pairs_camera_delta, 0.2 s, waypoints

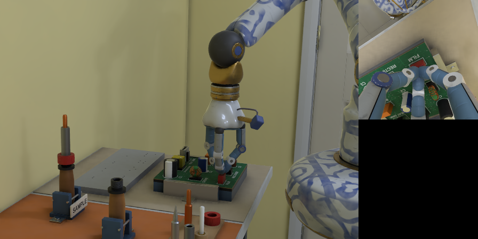R 91 100 1228, -2 97 24, -98 3 -22, 0, tips 0 -6 146, 5 3 146, -5 3 146. Base. Camera 455, 2 -97 -24

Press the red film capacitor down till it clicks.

position x=+4 y=-8 z=+9 rotation rx=+0.0 ry=-0.1 rz=+0.0 grip=+28 thumb thumb_x=+0 thumb_y=+22 thumb_z=-14 index index_x=-27 index_y=-16 index_z=-22 middle middle_x=+28 middle_y=-16 middle_z=-23 | base forward=+0 left=+0 turn_left=+0.0
